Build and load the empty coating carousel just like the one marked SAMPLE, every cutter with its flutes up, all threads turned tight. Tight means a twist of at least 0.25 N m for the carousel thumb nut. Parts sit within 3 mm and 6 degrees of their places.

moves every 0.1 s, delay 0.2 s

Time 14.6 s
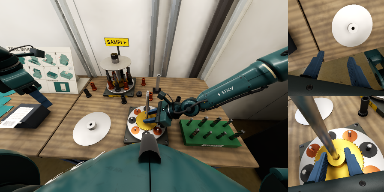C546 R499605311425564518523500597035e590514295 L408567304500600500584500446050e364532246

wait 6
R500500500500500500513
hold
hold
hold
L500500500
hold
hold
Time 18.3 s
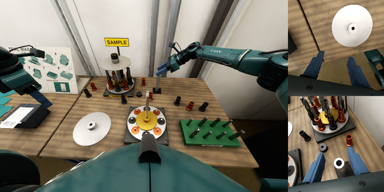C546 R519582378426565518524500597048e588534300 L408567304500600500584500446050e364532246

hold
R500500501
hold
hold
hold
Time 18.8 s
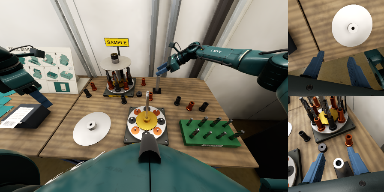C546 R519582378426565519524500597048e588534300 L408567304500600500584500446050e364532246

R502513500500500501490
R503525500
R502528500
R500525500
R500521500
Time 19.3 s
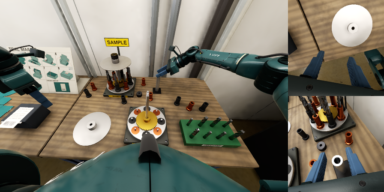C546 R520589378425564519524500597038e588539300 L408567304500600500584500446050e364532246

R500515500
R500508500
hold
hold
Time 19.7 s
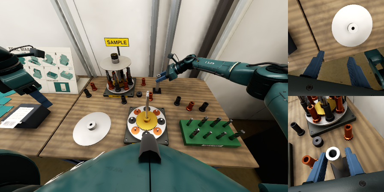C546 R520597378425564518524500597038e587543300 L408567304500600500584500446050e364532246

hold
hold
R500500500500500500462
hold
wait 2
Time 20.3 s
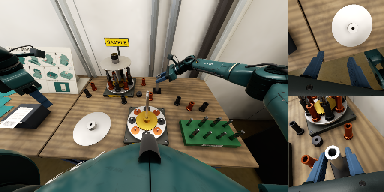C546 R520597378425564519524500597029e587543300 L408567304500600500584500446050e364532246

hold
hold
R500493500
R500482500
R498470495
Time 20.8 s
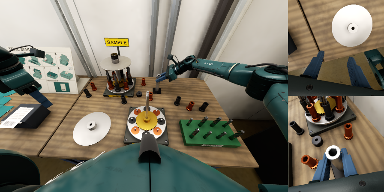C546 R520597378426564518524500597023e587542300 L408567304500600500584500446050e364532246

R495464485e515473492
R491462474e518468489
R490461468
R488463464500499500500
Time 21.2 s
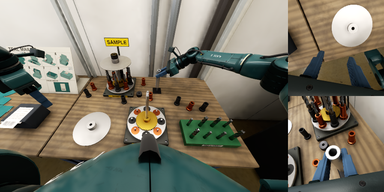C546 R517582372426564519524500597023e593531297 L408567304500600500584500446050e364532246

R487464462
R487465462
R486465461
R487467461
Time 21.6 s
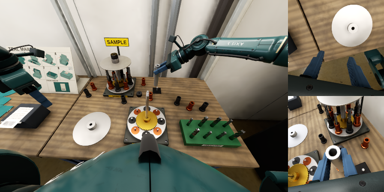C546 R511566355425564519524500597023e601518289 L408567304500600500584500446050e364532246

R486466461
R486466462e503470481
R487467461
R487467462
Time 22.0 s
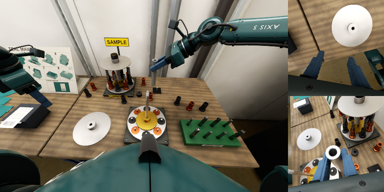C546 R505551338425564518524500597023e603506281 L408567304500600500584500446050e364532246

R487468464
R489472469
R492480477
R495488487
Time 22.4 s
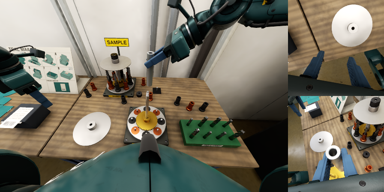C546 R499538323425564519524500597023e604496272 L408567304500600500584500446050e364532246

R498494495
R500498499
hold
hold
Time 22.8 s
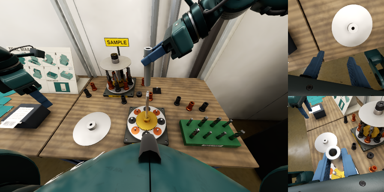C546 R498534319425564518524500597023e603494271 L408567304500600500584500446050e364532246

R501500490
R501501480
R501502481
R501504488
R501507495
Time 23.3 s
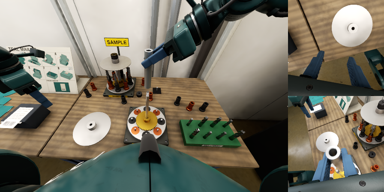C546 R498535314425564518524500597023e605493267 L408567304500600500584500446050e364532246

R500509499
R500511500e498499500
R500511500e498498500
R500510500e500501502
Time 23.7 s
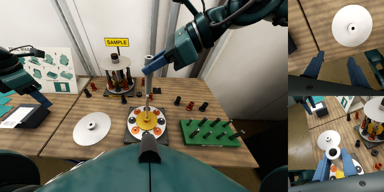C546 R498539312425564518523500597023e605493267 L408567304500600500584500446050e364532246

R501511500
R501514499
R500518500
R500523500
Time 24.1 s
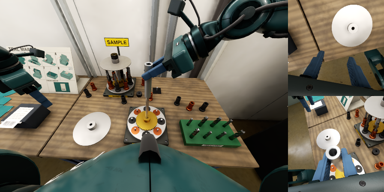C546 R499545312425563518523500597023e605494268 L408567304500600500584500446050e364532246

R501528500
R501531500
R501531500
R500530500
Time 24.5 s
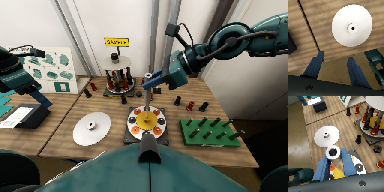C546 R499555312425563518523500597023e604496272 L408567304500600500584500446050e364532246

R500531500
R501531500
R501529500
R501524500
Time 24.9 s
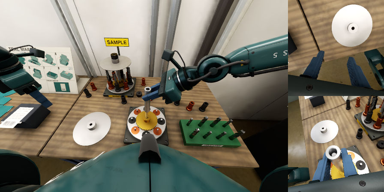C546 R498570312425564518523500597023e600497278 L408567304500600500584500446050e364532246

R501518500
R500511500
R500507500
R501503500
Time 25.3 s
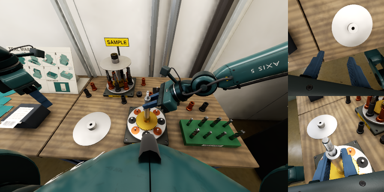C546 R499580312425564518523500597023e596499283 L408567304500600500584500446050e364532246

hold
hold
R500500500500500500500
hold
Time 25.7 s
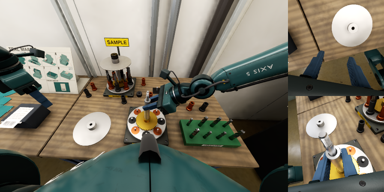C546 R499581312425563518523500597023e596499283 L408567304500600500584500446050e364532246

hold
hold
R500500500500500500517
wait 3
R501500500
